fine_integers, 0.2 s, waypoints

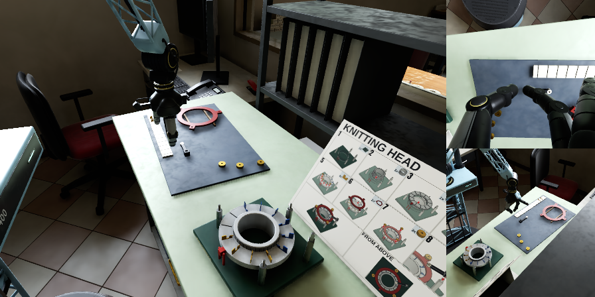R 530 312 115, 0 -1 -100, -5 100 -1, 8, tips 0 -17 176, 30 120 161, 0 14 178, -30 125 157. Base. Camera 476 -516 632, 23 79 -57, 96 -28 0
52969,31223,11543,-824,31373,-216,760,0,-1681,17562,3034,12022,16106,0,1410,17789,-3034,12483,15692,0,0,0

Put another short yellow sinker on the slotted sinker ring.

51764,38145,11023,-1098,31364,-219,783,0,-1664,17524,3034,12422,15706,0,1387,17805,-3034,12414,15674,1,1,1
